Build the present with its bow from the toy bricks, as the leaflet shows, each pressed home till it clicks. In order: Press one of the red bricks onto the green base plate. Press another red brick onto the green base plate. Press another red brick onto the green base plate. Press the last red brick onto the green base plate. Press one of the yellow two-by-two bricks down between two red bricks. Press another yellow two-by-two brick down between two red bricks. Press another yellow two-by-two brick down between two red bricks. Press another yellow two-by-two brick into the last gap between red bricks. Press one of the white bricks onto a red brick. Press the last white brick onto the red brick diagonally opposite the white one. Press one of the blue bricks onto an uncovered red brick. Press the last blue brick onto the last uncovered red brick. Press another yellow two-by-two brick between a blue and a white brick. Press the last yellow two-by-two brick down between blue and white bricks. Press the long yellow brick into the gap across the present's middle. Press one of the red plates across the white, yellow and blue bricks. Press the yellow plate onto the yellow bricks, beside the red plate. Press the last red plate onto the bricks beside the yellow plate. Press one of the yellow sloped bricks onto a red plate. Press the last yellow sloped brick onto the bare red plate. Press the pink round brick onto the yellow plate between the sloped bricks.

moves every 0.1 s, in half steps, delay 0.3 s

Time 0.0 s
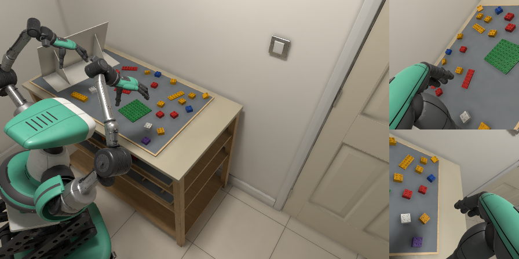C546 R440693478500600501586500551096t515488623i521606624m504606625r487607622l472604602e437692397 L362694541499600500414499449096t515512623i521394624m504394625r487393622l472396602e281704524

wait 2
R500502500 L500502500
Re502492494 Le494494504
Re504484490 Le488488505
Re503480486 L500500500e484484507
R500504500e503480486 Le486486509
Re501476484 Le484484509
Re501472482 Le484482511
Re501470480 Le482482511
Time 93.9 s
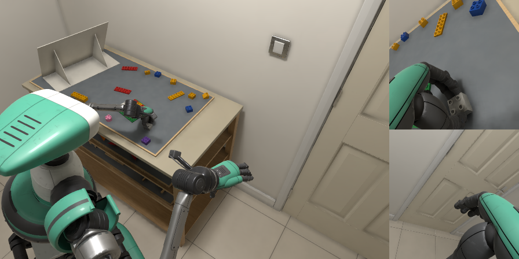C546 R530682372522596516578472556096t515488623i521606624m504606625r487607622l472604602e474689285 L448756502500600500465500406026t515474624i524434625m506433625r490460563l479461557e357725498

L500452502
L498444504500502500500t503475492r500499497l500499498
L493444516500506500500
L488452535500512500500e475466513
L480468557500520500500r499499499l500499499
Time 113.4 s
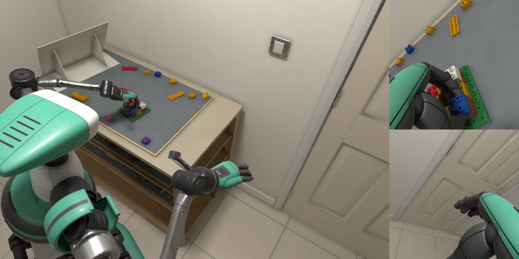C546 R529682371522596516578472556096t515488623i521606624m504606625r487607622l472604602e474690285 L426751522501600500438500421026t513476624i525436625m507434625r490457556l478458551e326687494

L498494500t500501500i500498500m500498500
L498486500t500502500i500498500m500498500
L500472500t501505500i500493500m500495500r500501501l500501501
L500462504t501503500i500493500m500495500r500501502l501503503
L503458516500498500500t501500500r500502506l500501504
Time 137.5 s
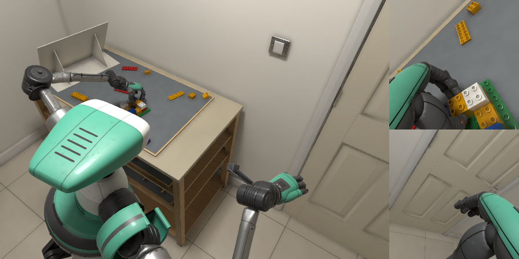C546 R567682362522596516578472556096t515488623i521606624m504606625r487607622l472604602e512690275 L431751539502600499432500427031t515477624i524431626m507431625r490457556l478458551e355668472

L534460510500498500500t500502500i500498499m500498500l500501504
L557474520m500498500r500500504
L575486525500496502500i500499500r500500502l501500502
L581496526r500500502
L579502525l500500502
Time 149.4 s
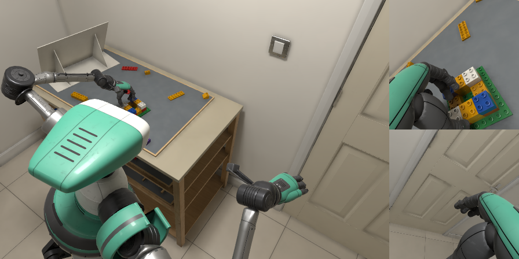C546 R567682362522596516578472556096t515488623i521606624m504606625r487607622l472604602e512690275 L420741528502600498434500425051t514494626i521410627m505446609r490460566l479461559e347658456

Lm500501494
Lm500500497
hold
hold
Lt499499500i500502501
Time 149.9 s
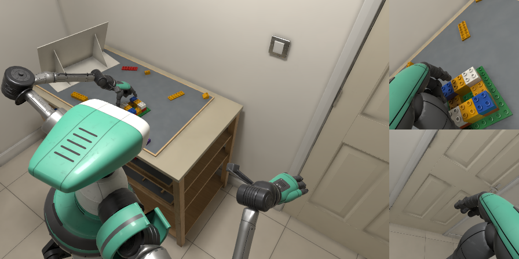C546 R567682362522596516578472556096t515488623i521606624m504606625r487607622l472604602e512690275 L420741528502600498434500425072t515512623i515394624m506457576r490460566l479461560e347658457

L494500502t499494502i500512502
L484500507t500489501i500517498
L470500511500498500500t500486500i500513496
L459500516500496500500t500489497i500510489
L445502522500494500500t500490492i501511485
L433502527500494502500t500488485i501511488
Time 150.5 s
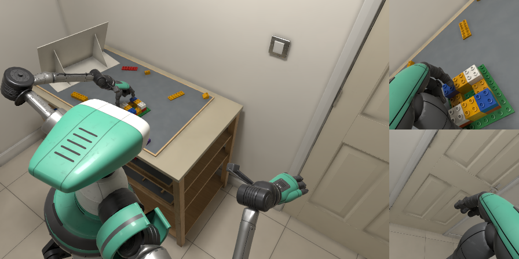C546 R567682362522596516578472556096t515488623i521606624m504606625r487607622l472604602e512690275 L418741528502600498434500425055t515504625i515410624m506456574r490460566l479461560e347659456

L423504529500494502500t501490486i502510494
L421504531502494502500t501489491i501509499
L419504532502494500500t501489496i500505500
L419502532500492500500t501491499i500504500
L419502532500492502500t500498499
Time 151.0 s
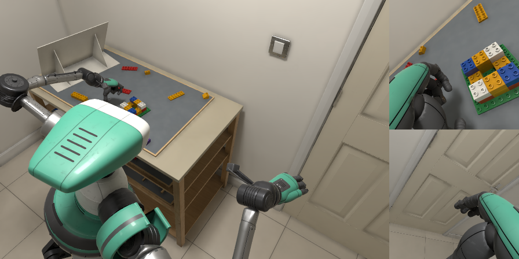C546 R567682362522596516578472556096t515488623i521606624m504606625r487607622l472604602e512690275 L400742536502600499438500422025t516483608i517429608m506456574r490460566l479461560e341664451

L421504533500492502500
L421504531500494502500t500499500i500501500e494518502
L421504531500494502500t501497500
L419502532502492502500i501504499m500500499l500499499
L419502532500492502500i500501500m501500500l500499500
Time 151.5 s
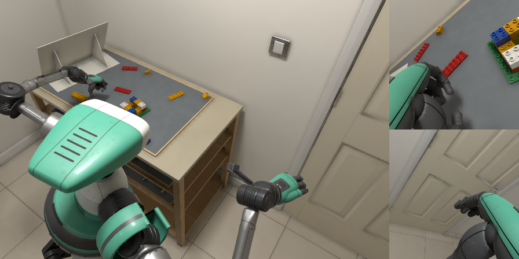C546 R567682362522596516578472556096t515488623i521606624m504606625r487607622l472604602e512690275 L379743545501600499443500418016t517476606i517433608m506456574r490460566l479461560e338671450

L421502531500492502500t500497499i500503499m500500499r500500499
L425504531500494502500t500499500i500499500m500500501r500499500
L431506527502494502500r500500501
L441508523502494502500r500500501
L455510518
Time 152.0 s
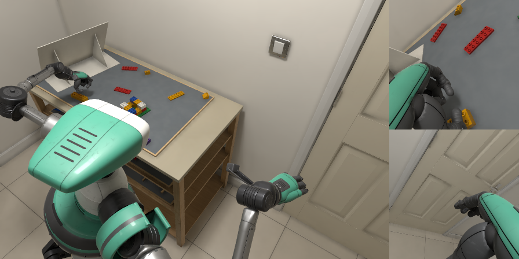C546 R567682362522596516578472556096t515488623i521606624m504606625r487607622l472604602e512690275 L360743553501600500448500414011t517472606i518435607m506457574r490460566l478461560e337676452

L471510513500498500500
L482508507
L492506502
hold
hold
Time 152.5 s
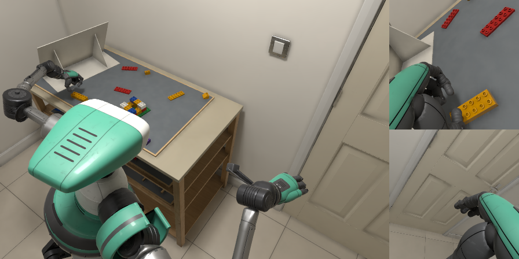C546 R567682362522596516578472556096t515488623i521606624m504606625r487607622l472604602e512690275 L347746558500600500451500413012t517472606i518434607m506457575r490460567l478460560e338682456

hold
L502514500500498500500
L504532498
L504546498
L502548498
L502540500
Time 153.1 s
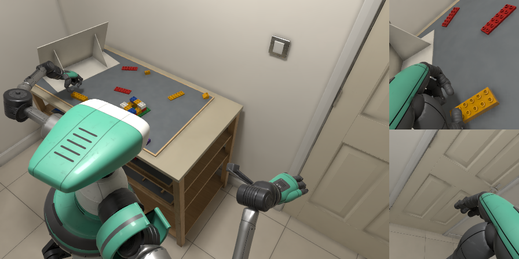C546 R567682362522596516578472556096t515488623i521606624m504606625r487607622l472604602e512690275 L347747558500600500452500412012t517472606i518434607m506457575r490460567l478460560e338683456

L500528500
L500514500
hold
hold
Lt500497500i500502500
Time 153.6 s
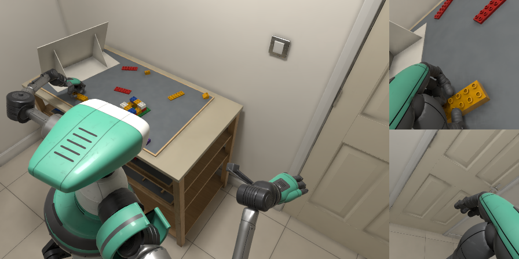C546 R567682362522596516578472556096t515488623i521606624m504606625r487607622l472604602e512690275 L348758558500600500452500412012t517472606i518434607m506457575r490460567l478460560e338686457

Lt500495500i500504500
Li500504500
Lt500497500i500505500
Lt500501499i500501499r500500499
Lt501497498i501504498m500500497r500500498l500500498
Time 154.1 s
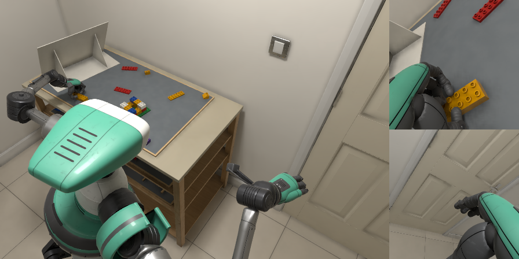C546 R567682362522596516578472556096t515488623i521606624m504606625r487607622l472604602e512690275 L348759558500600500452500412008t517469607i518436607m506457575r490460567l478460560e338687457

Li501504498r500500497l501500497
L500500500t500497499i500503499m500500497r500500497
Lt500496498i500504498m500500497r500500497l501499498
Lm500500497r500500497l500500498
Lm500500497r500500497l500500498
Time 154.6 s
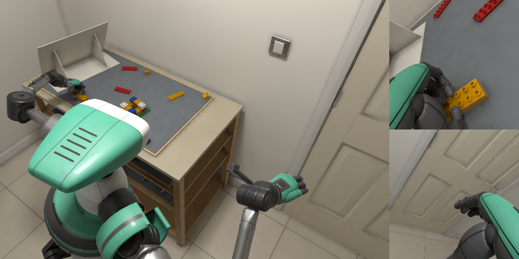C546 R567682362522596516578472556096t515488623i521606624m504606625r487607622l472604602e512690275 L348759558500600500452500412007t518469606i518437607m506456572r490460564l479460557e338687457

L500498500
L500490500m500500497r500499497l500499498
L500480500
L500460500m500500497l500499498
L500442498
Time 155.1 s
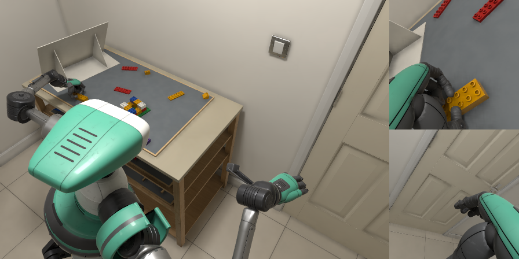C546 R567682362522596516578472556096t515488623i521606624m504606625r487607622l472604602e512690275 L348759558500600500452500412007t518469606i518437607m506456568r490460560l479460555e338687457

L506430496i501505498m500499498r500499499e500466490
L516428495500502500500
L534438491500504500500
L555456484500506500500
L577476477500508500500
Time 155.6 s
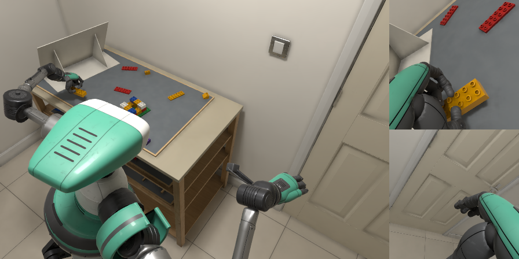C546 R567682362522596516578472556096t515488623i521606624m504606625r487607622l472604602e512690275 L348745557500600500452500412008t518469606i518437608m506456564r490458558l478459552e338680455

L593488472500510500500
L601496470500510498500t500496498r499499499l500500499
L603498469500510498500t500495498i501506498
L605500469500510500500t500494497i501507497
L605500469500512500500t501492497i502508497r500499499
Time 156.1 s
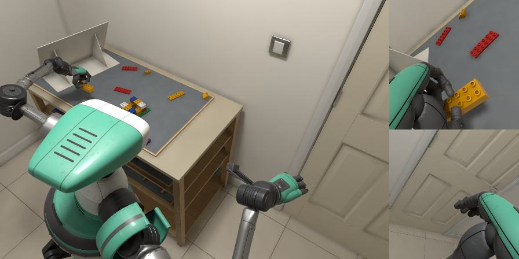C546 R567682362522596516578472556096t515488623i521606624m504606625r487607622l472604602e512690275 L364737552499600500447500415008t518469606i518437608m506455564r490458557l478459552e337674451

L607498469500512498500i502508496m500500499
L607498469498510498500t501491496i502509495l500499500
L605500467498510500500t501492496i501508496e525474523
L605500467500512500500t500496498i500505498
L601502470500510498500
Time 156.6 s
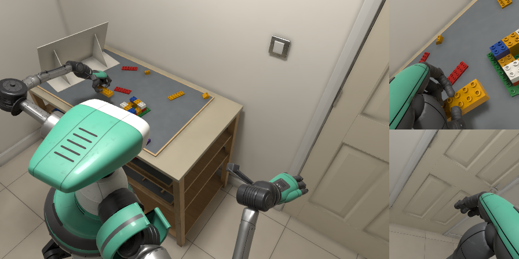C546 R567682362522596516578472556096t515488623i521606624m504606625r487607622l472604602e512690275 L394737543500600500438500421008t518469607i519438608m506455563r490457556l478459551e341666453

L591504474500510498500m500500501
L571516479500508500500
L551524484500506500500
L530530491
L512530495
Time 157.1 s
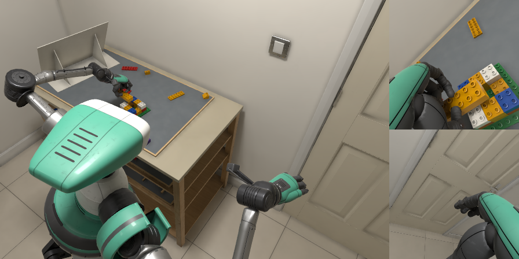C546 R567682362522596516578472556096t515488623i521606624m504606625r487607622l472604602e512690275 L420738535500600500431500428008t518469607i518438608m506455563r490457556l478458551e348663461

L502524500
L498514500
L498506500
hold
hold
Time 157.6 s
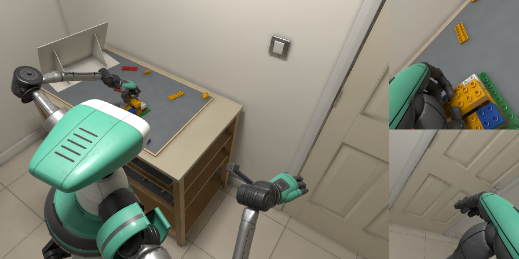C546 R567682362522596516578472556096t515488623i521606624m504606625r487607622l472604602e512690275 L425745533500600500430499429008t518469607i518438608m506455564r490457556l478458551e350664464

L500502502496500504500
L500504504490500508500
L500506504490500508500
L500506502492500506500
L500506500
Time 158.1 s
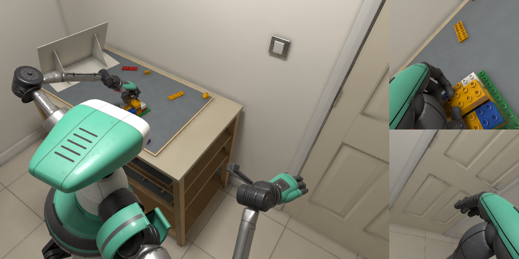C546 R567682362522596516578472556096t515488623i521606624m504606625r487607622l472604602e512690275 L425746533499600499430498429008t518469607i518438608m506455564r490457556l478458551e350664465

L498508500
L500506502
L502504502
L500504500506500494500
L496506496511500487500
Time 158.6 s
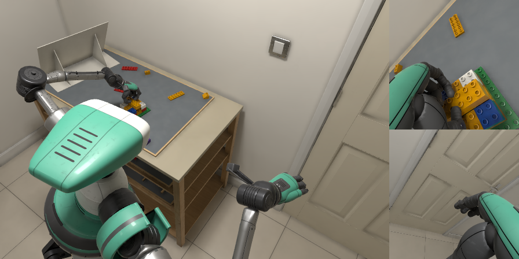C546 R567682362522596516578472556096t515488623i521606624m504606625r487607622l472604602e512690275 L425748534494600493430491429008t518469607i518438608m506455564r490457556l478458551e352666468

L496504496510500490500
hold
L500500500502500500500
Li501505497m500500499
hold
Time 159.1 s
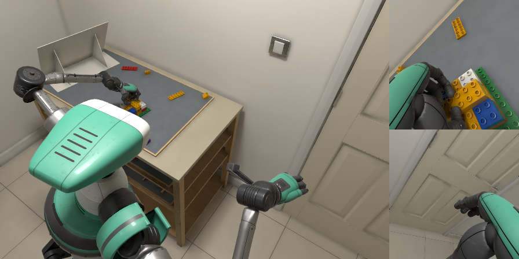C546 R567682362522596516578472556096t515488623i521606624m504606625r487607622l472604602e512690275 L425749534500600499430499429008t518469607i518438608m506455564r490457556l478458551e351665466

Lt500494498i501506497
L500504500
L500510500502500498500i501507497
L500512500
L500510500
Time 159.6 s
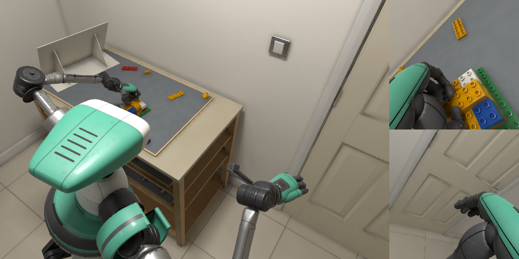C546 R567682362522596516578472556096t515488623i521606624m504606625r487607622l472604602e512690275 L425749534500600499430500429008t517469607i518438608m506455563r490457556l478458551e351665466

L500510500t501493497
L500510500
L500512500t501492496i502508496
L500516500t501491496
Lt501490496i502510495
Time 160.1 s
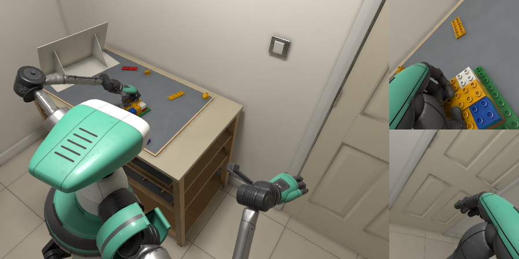C546 R567682362522596516578472556096t515488623i521606624m504606625r487607622l472604602e512690275 L425752534501600500430501429008t518470607i518438608m506455563r490457556l478458551e351665467

hold
hold
L500506500t501495498i501505498
L500500500t501500500i501500500
L500498500t500501500i500499500
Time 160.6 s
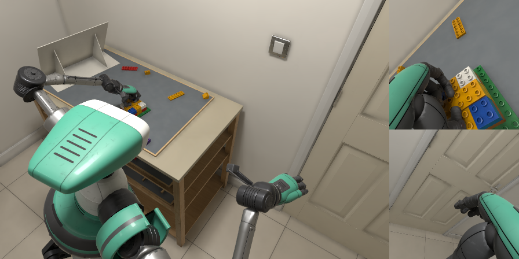C546 R567682361522596516578472556096t515488623i521606624m504606625r487607622l472604602e512690275 L425752534501600501430502429008t518469606i518438608m506455563r490457556l478458551e351665467

Lt500502500i500498500
L500490498t499503500i499498500
L500486498t500497500i500503500m500501512r500503510l501503508
L500490500t500495500i500505500
Li500505500
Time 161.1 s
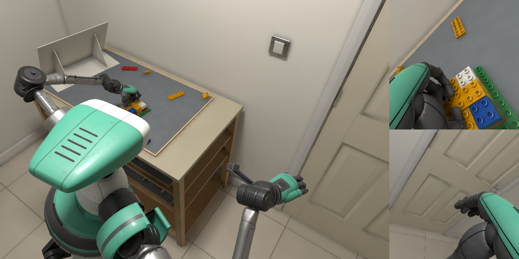C546 R567682362522596516578472556096t515488623i521606624m504606625r487607622l472604602e512690275 L425751534501600500430501429011t518471606i518436608m506455563r490457556l478458551e351665467

Lt500497500i501505500
L500498500i501505500
Lt500498500i501505500
Lt499497500i500505500
Lt500497500i500504500
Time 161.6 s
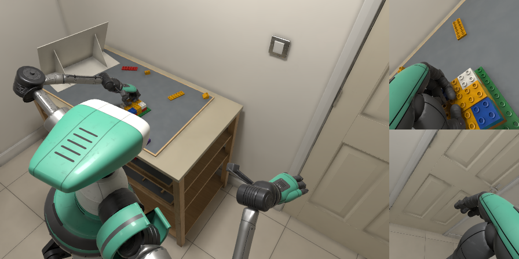C546 R567682362522596516578472556096t515488623i521606624m504606625r487607622l472604602e512690275 L425750534501600500430501429001t518466607i519443608m507457574r490460566l478461559e351665466

Lt500497500
Lt500497500
Lt500496500
Lt500495500
Lt500498498i500503498
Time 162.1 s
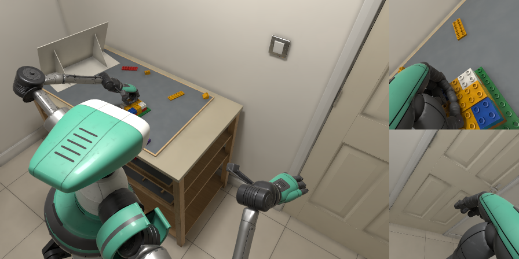C546 R567682362522596516578472556096t515488623i521606624m504606625r487607622l472604602e512690275 L425750534501600500430501429000t518462607i519448608m507456574r490460566l478461559e351665466

Lt501498498i501504498m500500497r500500498l501500498
Lr500500497
L500502498t500498499m500500497r500500497l500500497
Lm500500497r500500497
Lm500500497r500499498l500499498
L498500500
